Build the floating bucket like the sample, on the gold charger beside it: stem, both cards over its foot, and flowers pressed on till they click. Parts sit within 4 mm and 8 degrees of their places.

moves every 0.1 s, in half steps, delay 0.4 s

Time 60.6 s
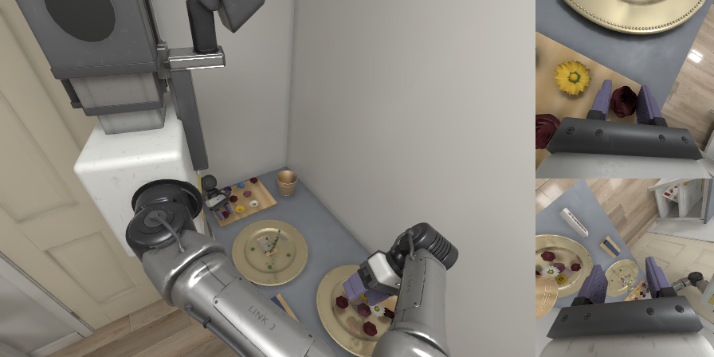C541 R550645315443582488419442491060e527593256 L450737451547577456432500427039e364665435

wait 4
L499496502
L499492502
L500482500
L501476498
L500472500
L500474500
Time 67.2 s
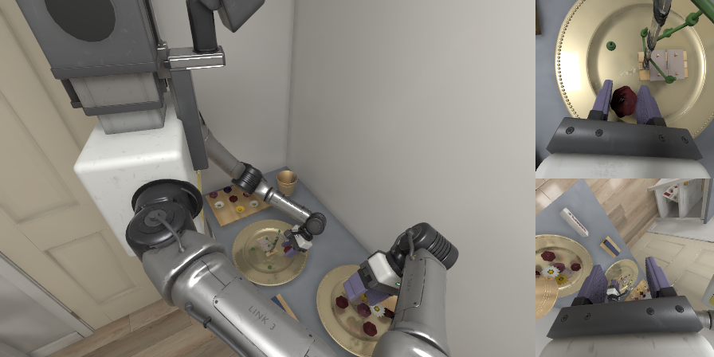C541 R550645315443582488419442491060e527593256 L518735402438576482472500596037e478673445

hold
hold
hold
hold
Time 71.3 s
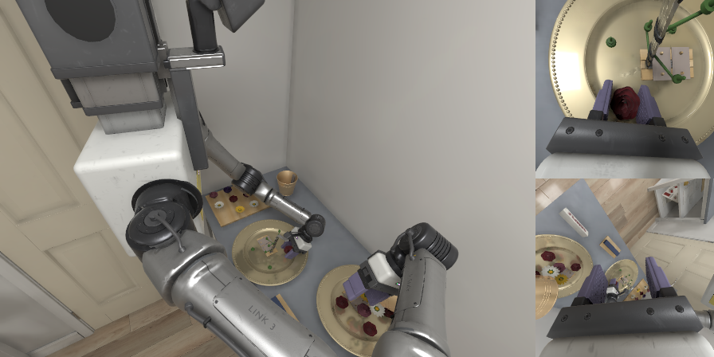C541 R550645315443582488419442491060e527593256 L518739402438576481471500596037e478673443

hold
hold
hold
L499500502
hold
L498500503
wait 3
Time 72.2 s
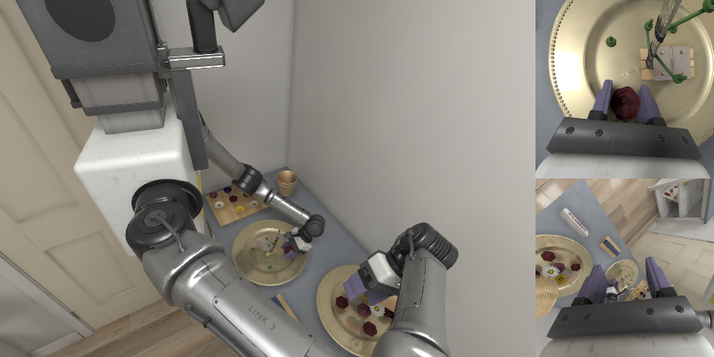C541 R550645315443582488419442491060e527593256 L518739402438576481471500596037e478673443

L500498500
hold
L500494500
L500492500
L501492498
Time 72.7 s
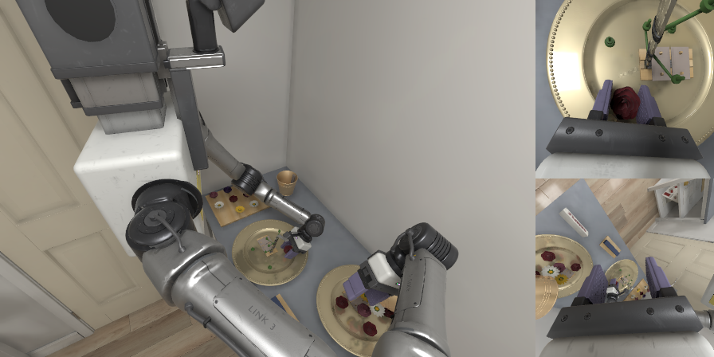C541 R550645315443582488419442491060e527593256 L518739403438576481471500596037e478673444

L502496497
L506496494
L506498494
L505498496
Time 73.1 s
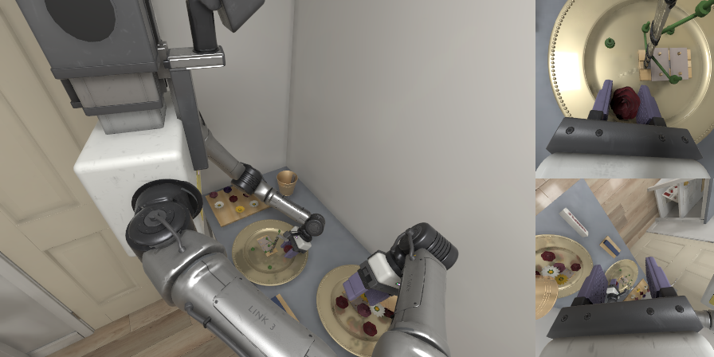C541 R550645315443582488419442491060e527593256 L518738403438576481471500596037e477673444

L503500495
hold
L502500497
hold
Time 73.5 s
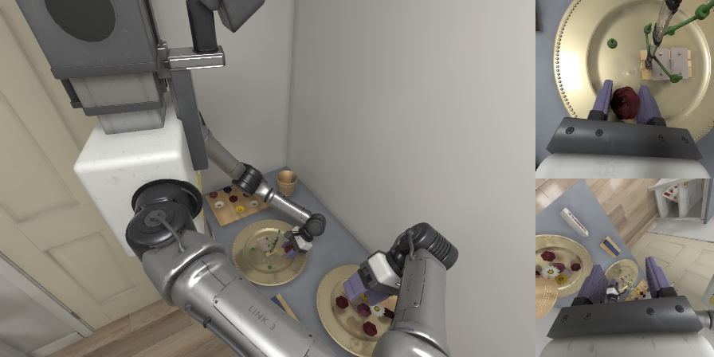C541 R550645315443582488419442491060e527593256 L519737402438576481471500596037e478673444

hold
hold
L503500499
L503502499
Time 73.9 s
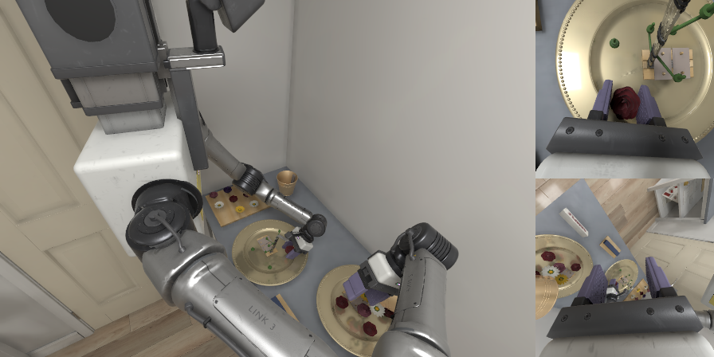C541 R550645315443582488419442491060e527593256 L519737401438576481471500596037e479673443

hold
hold
hold
hold
L500502500
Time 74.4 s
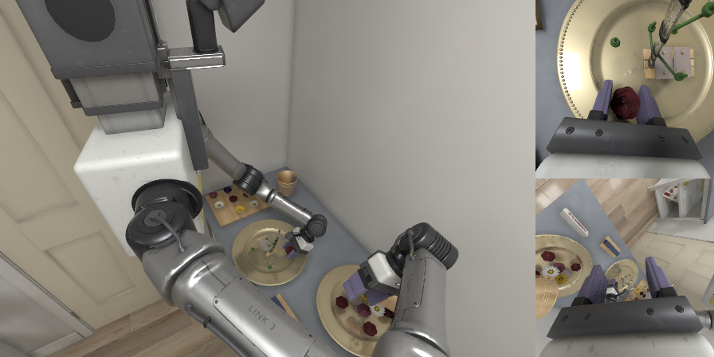C541 R550645315443582488419442491060e527593256 L519737401438576481471500596037e479672442

hold
L500504500
L500504500
L500506500
hold
L500504500
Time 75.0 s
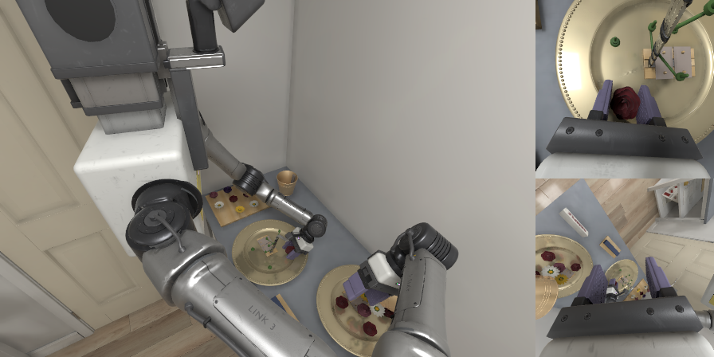C541 R550645315443582488419442491060e527593256 L519738401438576481471500596037e479672442

hold
hold
hold
hold
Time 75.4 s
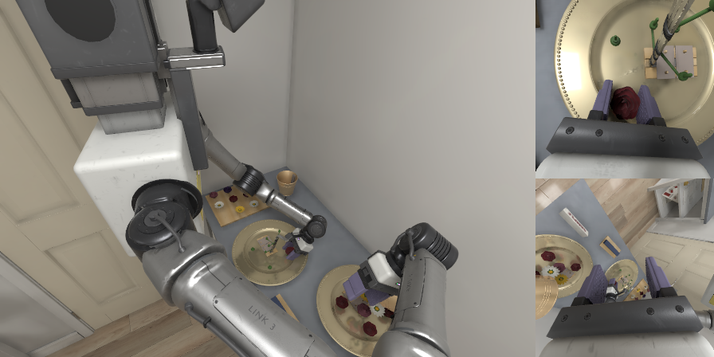C541 R550645315443582488419442491060e527593256 L519739401438576481471500596037e479672442

hold
L499502502
L498502503
L497502505
hold
L498500503
hold
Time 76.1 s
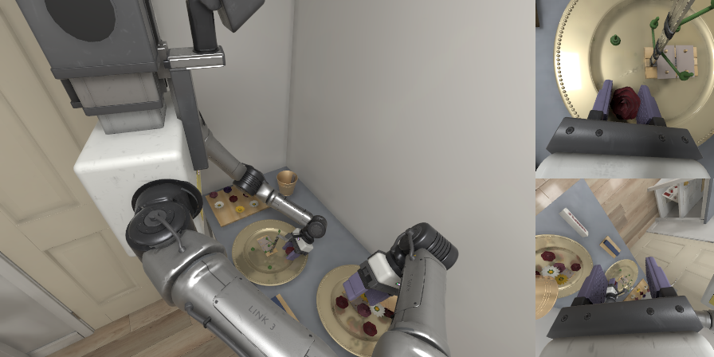C541 R550645315443582488419442491060e527593256 L519739401438576481471500596037e479672442

hold
L499502502
hold
hold
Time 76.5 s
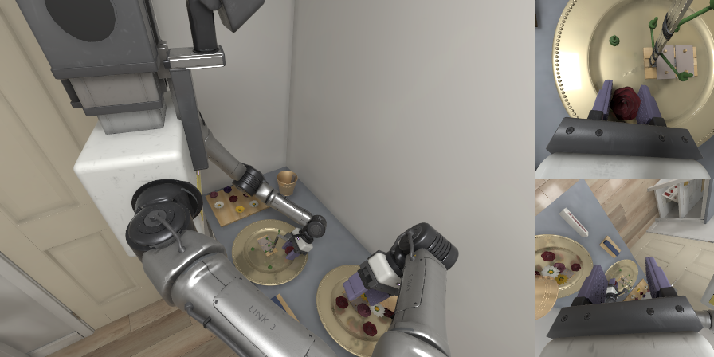C541 R550645315443582488419442491060e527593256 L519739401438576481471500596037e479673442

hold
L497500501
hold
L496500499
L497500498
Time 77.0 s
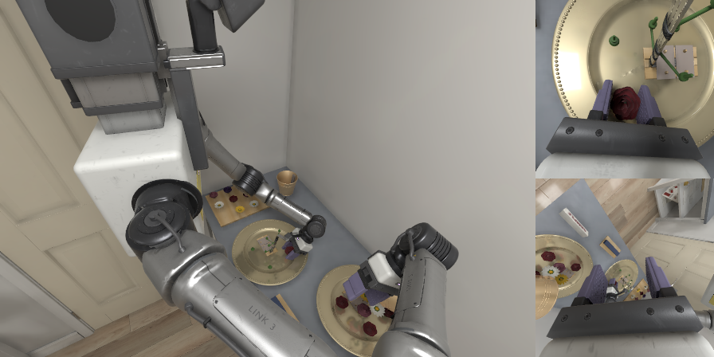C541 R550645315443582488419442491060e527593256 L519739401438576481471500596037e479673442

L497500498
L497500498
hold
L498500499498500499500
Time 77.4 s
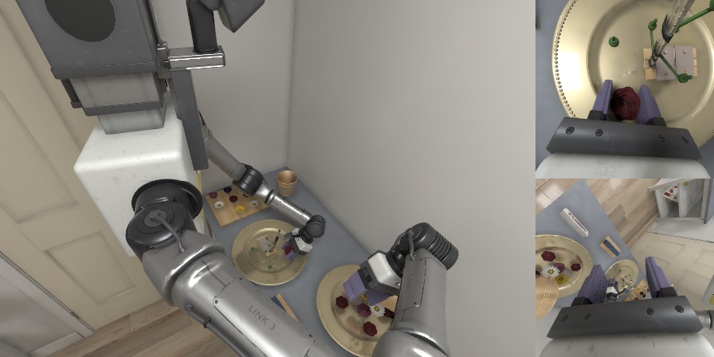C541 R550645315443582488419442491060e527593256 L518739401438576481471500596037e479673442

hold
hold
hold
hold
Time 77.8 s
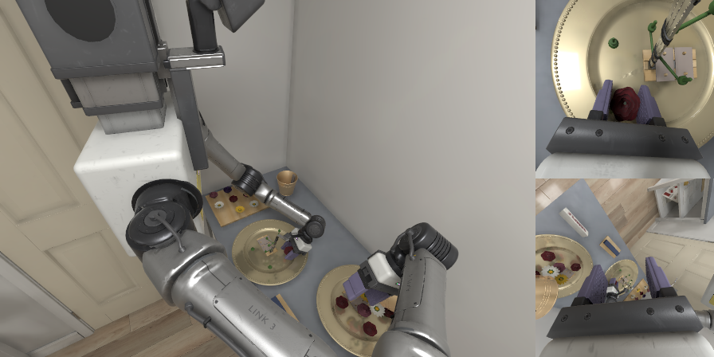C541 R550645315443582488419442491060e527593256 L518739401438576481471500596037e478673442

L501500498497500498500
L500500500492500497500
L500500500489500498500
L500500500488500497500
L502500501488500497500
L502502501488500497500
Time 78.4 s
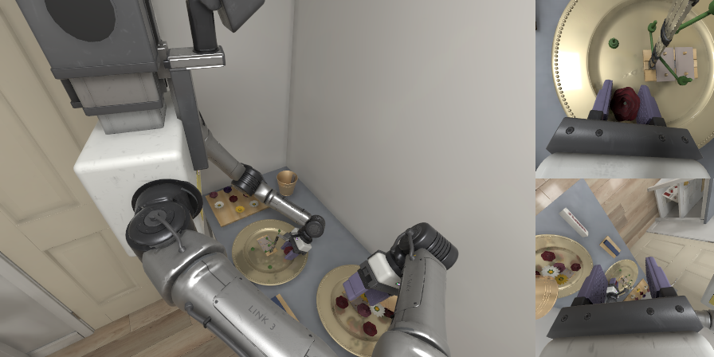C541 R550645315443582488419442491060e527593256 L518739401439577480471501596037e478673443

L502502501491500496500
L499502502492500497500
hold
L500502500
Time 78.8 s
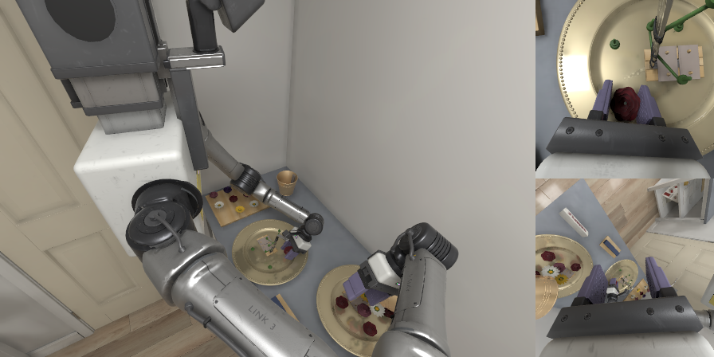C541 R550645315443582488419442491060e527593256 L518739401441576473471511595037e476674445

L500502500
L500502500
hold
hold
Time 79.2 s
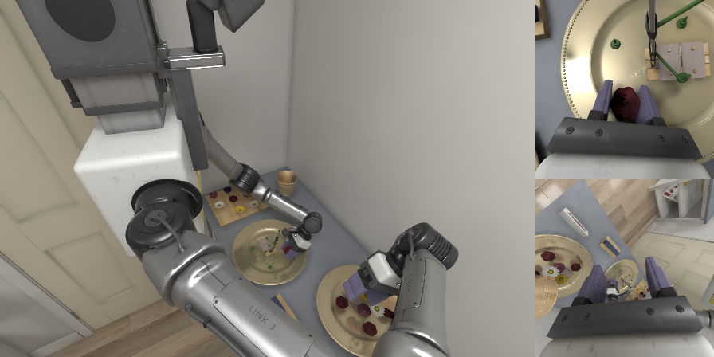C541 R550645315443582488419442491060e527593256 L518739401442576470471516594037e475675446

hold
hold
hold
L502500501
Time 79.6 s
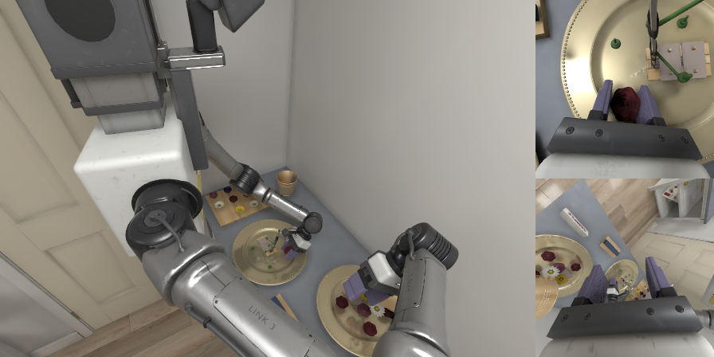C541 R550645315443582488419442491060e527593256 L518740401442576470471516594037e475674445

hold
L503500502
hold
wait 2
L501500503500500500512
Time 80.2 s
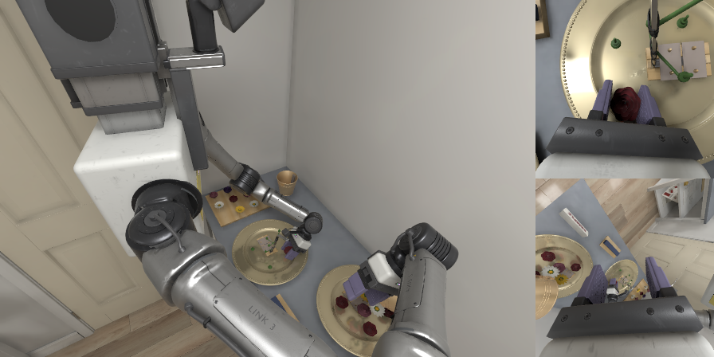C541 R550645315443582488419442491060e527593256 L518740401442576470471516594037e475674445

hold
hold
L500500500
hold
hold
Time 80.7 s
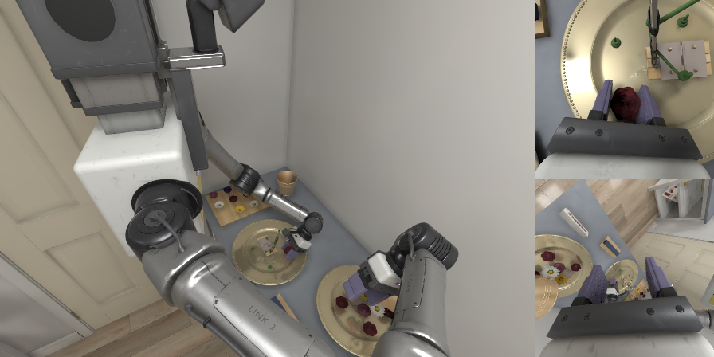C541 R550645315443582488419442491060e527593256 L519740401442576469471516594037e476674445

hold
hold
hold
hold
